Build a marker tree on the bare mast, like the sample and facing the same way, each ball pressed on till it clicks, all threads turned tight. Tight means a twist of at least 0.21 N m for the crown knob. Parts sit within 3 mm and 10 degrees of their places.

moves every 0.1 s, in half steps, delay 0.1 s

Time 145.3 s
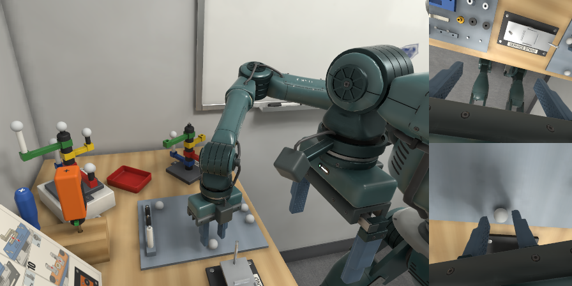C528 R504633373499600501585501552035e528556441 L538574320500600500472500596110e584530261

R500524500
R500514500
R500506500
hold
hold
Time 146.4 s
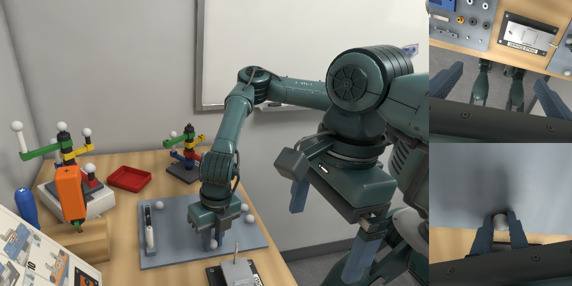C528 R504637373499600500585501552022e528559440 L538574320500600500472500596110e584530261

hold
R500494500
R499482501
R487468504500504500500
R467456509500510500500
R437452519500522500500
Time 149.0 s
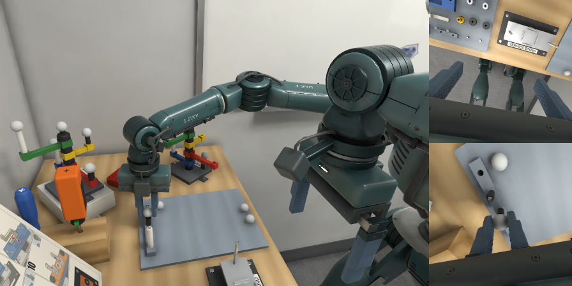C528 R465627386500600501600500503022e526560428 L538574320500600500472500596110e584530261

R500514500
R500518500
R500520500
R500526500
hold
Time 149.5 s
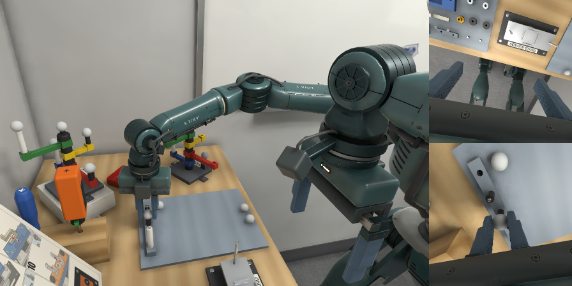C528 R464628386499600500600501503022e526561428 L538574320500600500472500596110e584530261

hold
hold
hold
R501510501
R501498501
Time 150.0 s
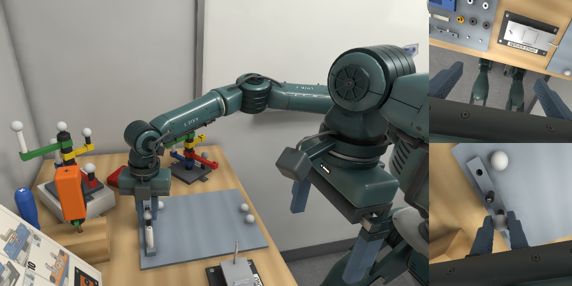C528 R464629386499600500600501503022e526561428 L538574320500600500472500596110e584530261

R501486501
R503474503
R510456513
R524446530
R543446556
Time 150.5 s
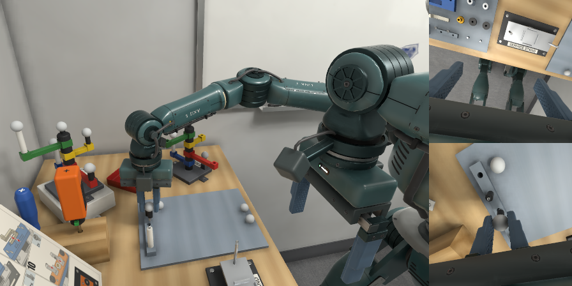C528 R466622388499600501600501503022e526558431 L538574320500600500472500596110e584530261

R562452579
R572458592
R575464595
R576472596e563490603
R574476593e569498594
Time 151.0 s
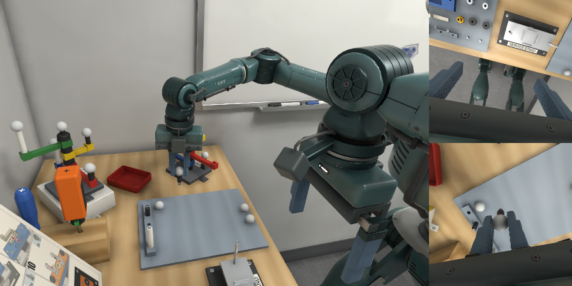C528 R485609412499600501600501503022e541550464 L538574320500600500472500596110e584530261

R572480592500498497500e571508585
R567488583e570516572
R557494573e564516558
R547498560501500499500e553520543
R532504539e535518527
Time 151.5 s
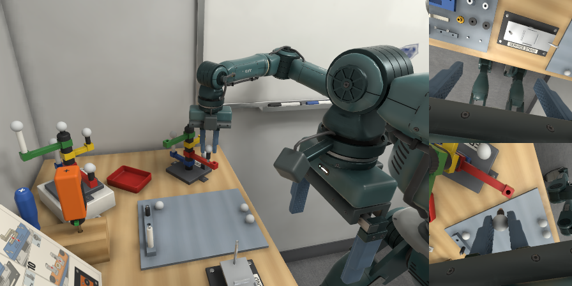C528 R501606432499600500600500503022e556553481 L538574320500600500472500596110e584530261

R519508526
R510506513
hold
hold
R499500501
hold
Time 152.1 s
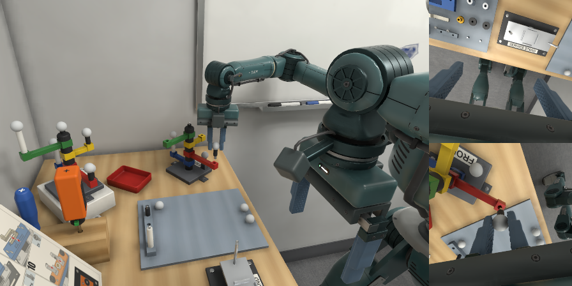C528 R505607437500600501600500504022e562556485 L538574320500600500472500596110e584530261

hold
R500512497
R499520496499500501500
R499520499
R500514500
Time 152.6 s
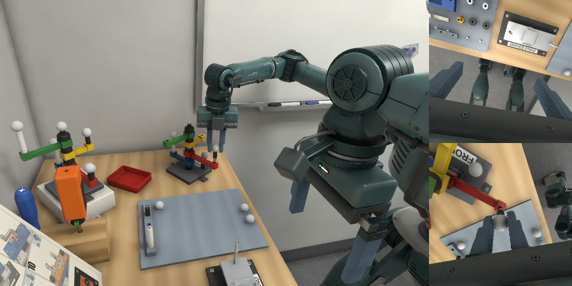C528 R505610436500600500600500504022e562556485 L538574320500600500472500596110e584530261

R500512500
R500512500
R500514500
R500514500
R500508500
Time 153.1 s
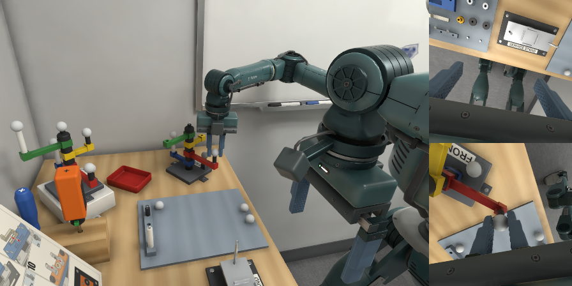C528 R505614436500600500600500504022e562557485 L538574320500600500472500596110e584530261

R500504500
hold
hold
R500504500500500500513
hold
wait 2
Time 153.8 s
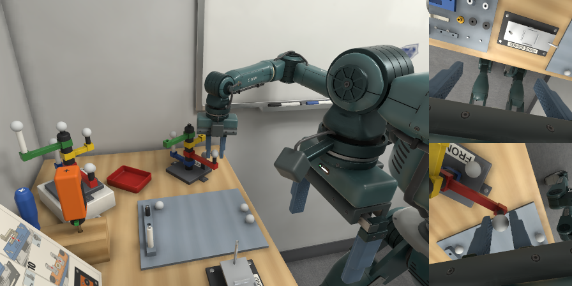C528 R505614436499600500600501504035e562557485 L538574320500600500472500596110e584530261

R500498494
R500496486
R502494470500498500500
R504490452500492500500
R511490431500482500500
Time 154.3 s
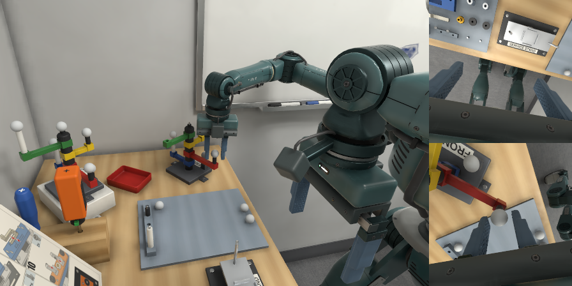C528 R505613432499600500600501505035e559556483 L538574320500600500472500596110e584530261

R523496414501470499500e459480467
R537510411501462499500e461480465
R553530426501458501500e474492476
R562548449501460501500
R560556467500466500500
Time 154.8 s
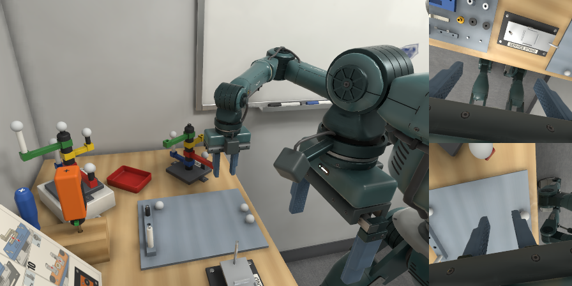C528 R515617411499600502593501536035e550553476 L538574320500600500472500596110e584530261

R550552480499474499500
R537542486500482500500
R526532492500490500500
R514520495
R504510496
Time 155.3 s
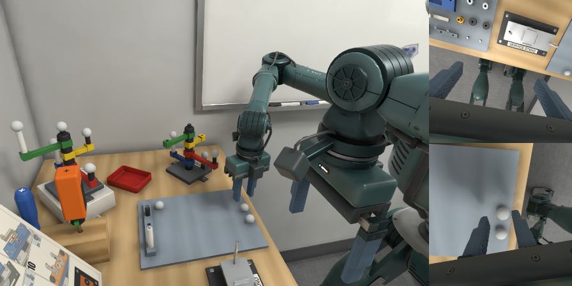C528 R525628406499600502585500552035e549556475 L538574320500600500472500596110e584530261

hold
R501500499
hold
hold
R500512500
R501524499499498499500
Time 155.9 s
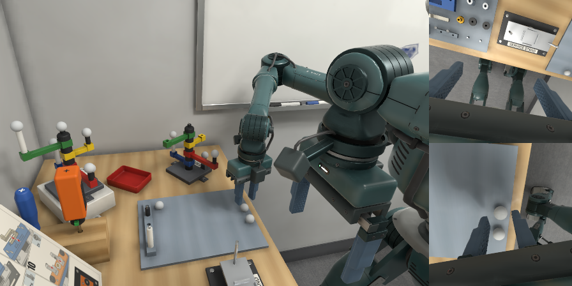C528 R526629406499600501585500552035e549557475 L538574320500600500472500596110e584530261

R501532499
R499532499
R500524500
R500514500
hold
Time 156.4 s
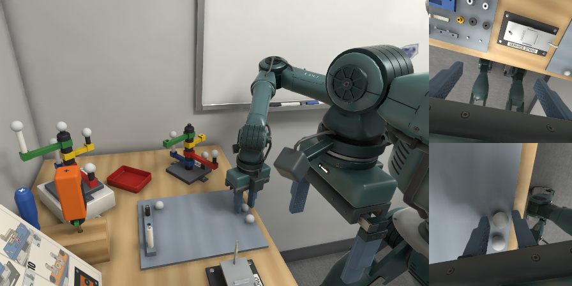C528 R526637406499600501585500553035e548559474 L538574320500600500472500596110e584530261

hold
hold
R500500500500500500465
hold
hold
hold
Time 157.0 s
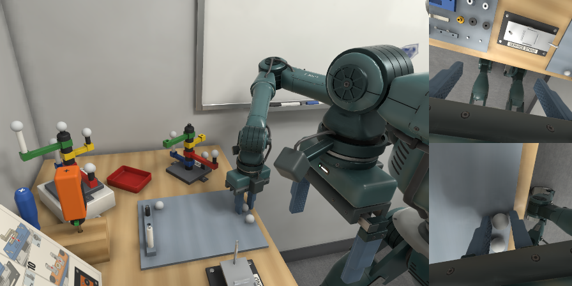C528 R526637406499600501585500553023e547559474 L538574320500600500472500596110e584530261

hold
hold
R500494500
R499484499
R485472496500502500500
R463464494500508500500e490480487
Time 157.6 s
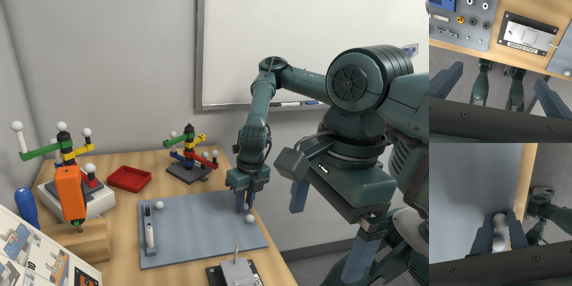C528 R526635405499600501585500553022e548559474 L538574320500600500472500596110e584530261

R435462488500518500500
R410464482500530500500
R394468477500538500500
R389474477499546501500
R389480477499548501500e461490440
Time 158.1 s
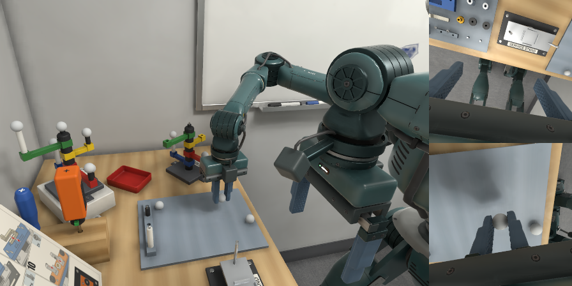C528 R503625401500600501595500530022e539554463 L538574320500600500472500596110e584530261

R387484478499550501500e459490429
R387488478500548503500
R394492480500542503500
R407498482501532501500
R421502485501524501500
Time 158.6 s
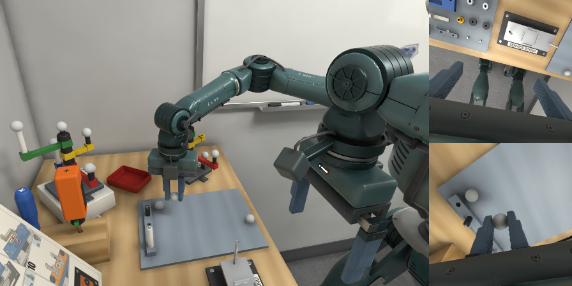C528 R474621395500600500599500487022e529554442 L538574320500600500472500596110e584530261

R441508488500516503500
R463510494
R479508498500502500500
R489504500500502500500
hold
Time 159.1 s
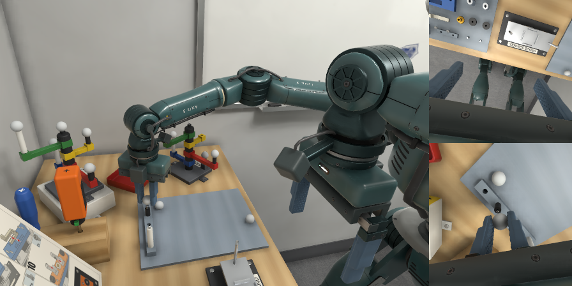C528 R462623393500600500597500478022e526558431 L538574320500600500472500596110e584530261

hold
hold
R501504504
R501508507
R501510510503500500500
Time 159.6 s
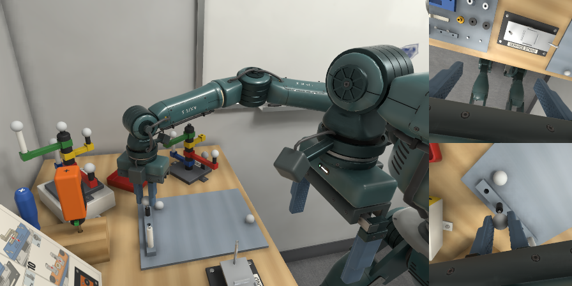C528 R462624394499600500597501477022e526558432 L538574320500600500472500596110e584530261

R501510507
R500510503
R500512500
R500512500
R500512500
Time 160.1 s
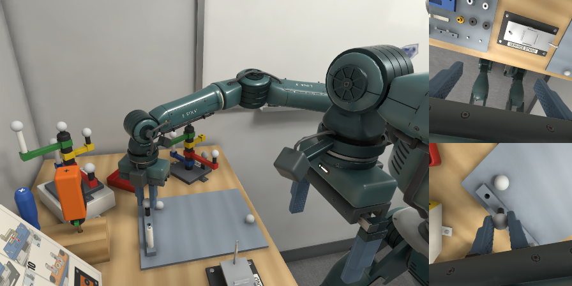C528 R462627395499600502597501477022e526559432 L538574320500600500472500596110e584530261

R500514500
R500518500
R500522500
R500526500
hold
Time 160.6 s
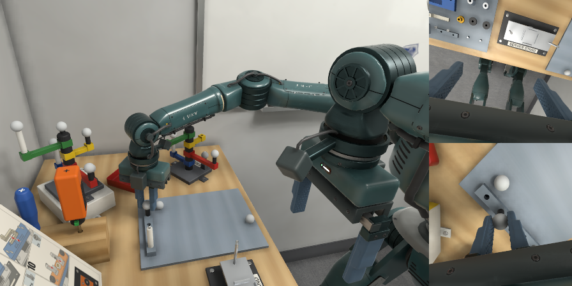C528 R462628395499600501597502477022e526560432 L538574320500600500472500596110e584530261

hold
hold
R503510503
R503498503
R501486501
R501474501
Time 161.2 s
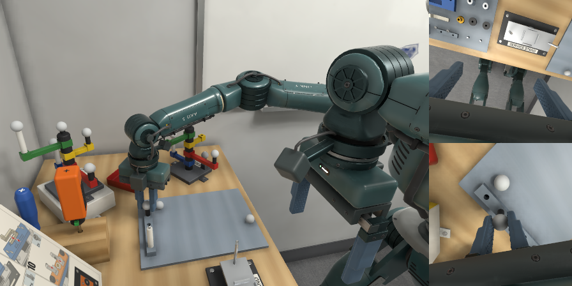C528 R462628395499600501597501477022e526560432 L538574320500600500472500596110e584530261

R501452501
R504434507
R510414521500504500500
R519404540500506500500
R527408560499508499500
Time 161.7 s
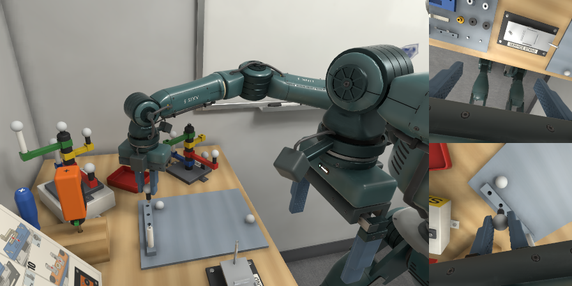C528 R463614397499600502597501476022e528553436 L538574320500600500472500596110e584530261

R533418574499508499500
R537432584501508499500
R540440590501510499500
R542450595500512500500
R544458597499512499500e553490574
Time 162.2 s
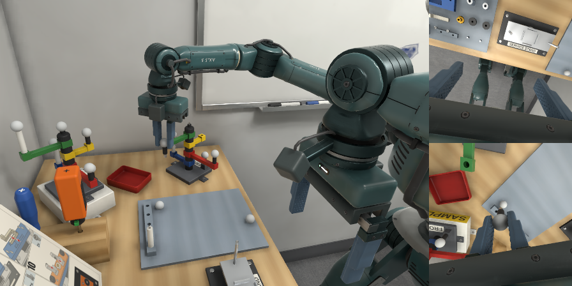C528 R474591420499600501594501467022e540543460 L538574320500600500472500596110e584530261

R545468601500510497500
R546474605501510499500
R548488607501510499500
R546500605501510499500
R542518595500508500500
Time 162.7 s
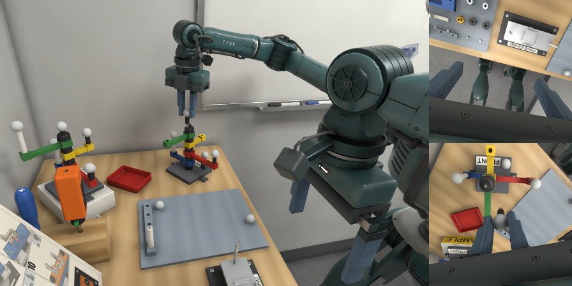C528 R486584448500600501591501458022e555547478 L538574320500600500472500596110e584530261

R538536583500506500500
R526548558501506499500
R515552536
R505544517500502500500
R501530507
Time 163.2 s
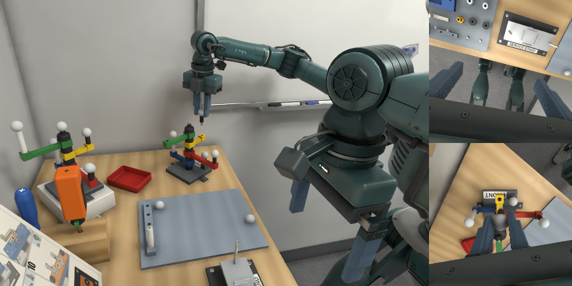C528 R494595464500600501588500453022e565555486 L538574320500600500472500596110e584530261

R501514501
R500506500
R500502500
hold
hold
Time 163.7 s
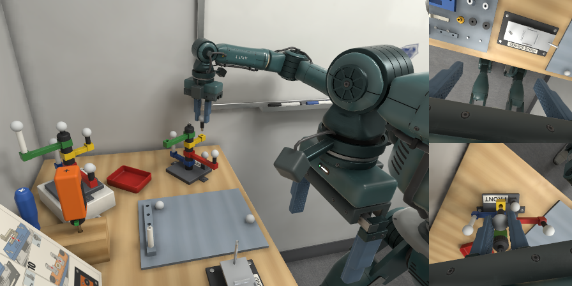C528 R494598465500600501588501453022e565555487 L538574320500600500472500596110e584530261

hold
R500510500497500503500
R500520500497500506500
R500522500
R500516500
R500512500
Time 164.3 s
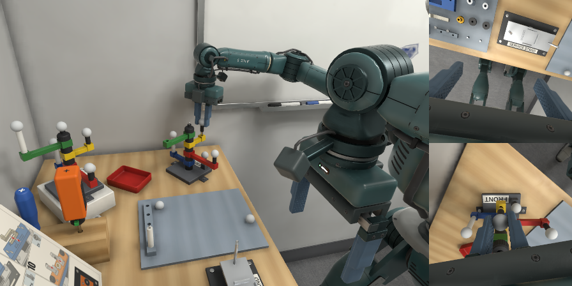C528 R494602465497600500588502453022e567557488 L538574320500600500472500596110e584530261

R500512500
R500514500
R500514500
hold
hold
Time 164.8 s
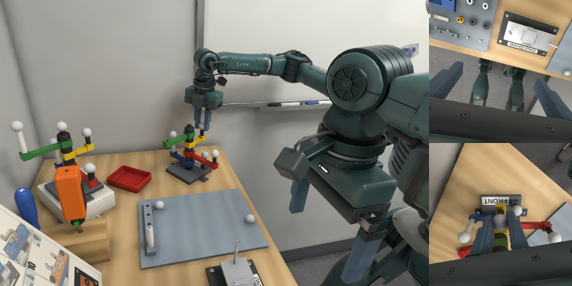C528 R494605465497600500588502453022e567557488 L538574320500600500472500596110e584530261

R500502500
hold
R500502500500500500513
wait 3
R500498500
R500488500
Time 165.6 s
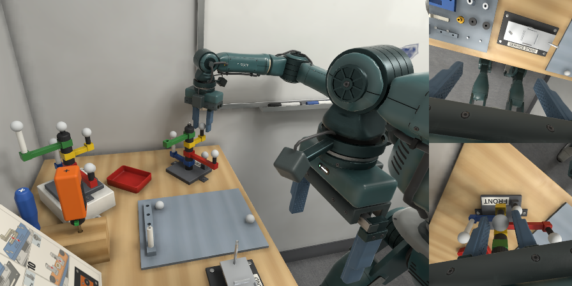C528 R494605465497600500588502453035e567557488 L538574320500600500472500596110e584530261

R500476500
R501454496500496500500
R506436489500490500500
R519430462500480500500
R534438434500472500500e494478494
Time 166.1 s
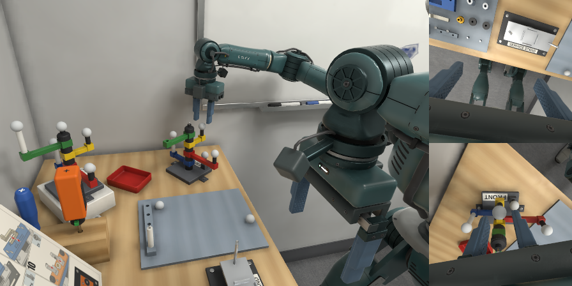C528 R495594463497600499591502458035e566555487 L538574320500600500472500596110e584530261

R544468413501468499500
R550502402501464499500
R551530400500460497500
R548544403500458497500
R545554406501456499500
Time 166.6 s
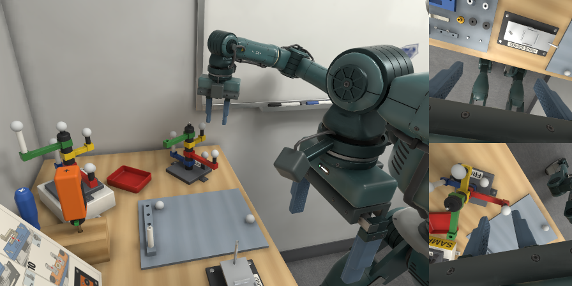C528 R507592438498600500599502490035e564553486 L538574320500600500472500596110e584530261

R545562409501456499500
R545568412500458497500e468488475
R542570414499458499500e462490470
R541574416500460500500e455496465
R538576421500464500500e448500455
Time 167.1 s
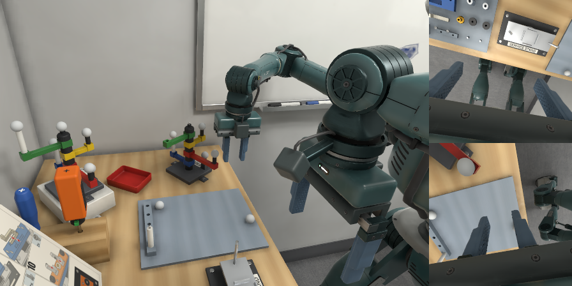C528 R518607416499600501596501526035e557551481 L538574320500600500472500596110e584530261

R535574430499470499500
R531566440499478499500
R523554452500484500500
R516540465500490500500
R510528476499494499500
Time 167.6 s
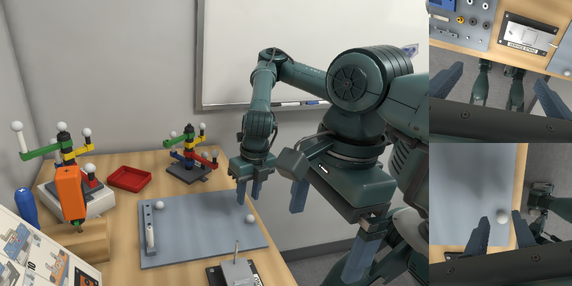C528 R527626398499600502586500551035e543553467 L538574320500600500472500596110e584530261

R506516486
hold
hold
hold
R500512500499500501500
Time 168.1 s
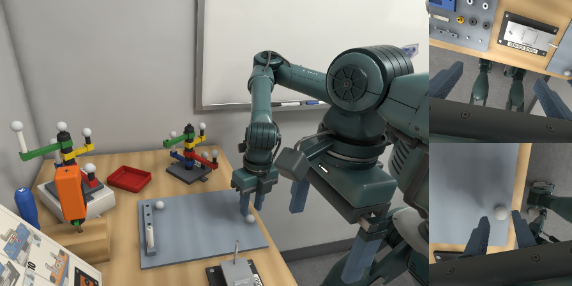C528 R528629395500600501585500552035e541553466 L538574320500600500472500596110e584530261

R501524499
R501532499499498501500
R501532499
R499522499
R499514499
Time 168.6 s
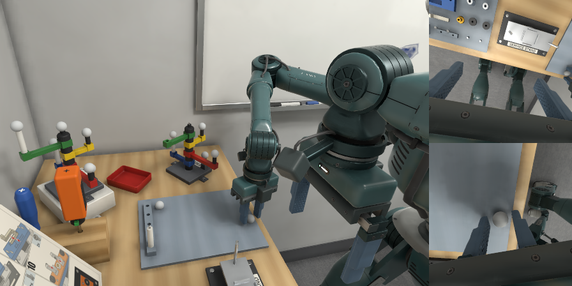C528 R529636395499600500585501553035e541556465 L538574320500600500472500596110e584530261

R500506500
hold
hold
hold
R500500500500500500465
hold
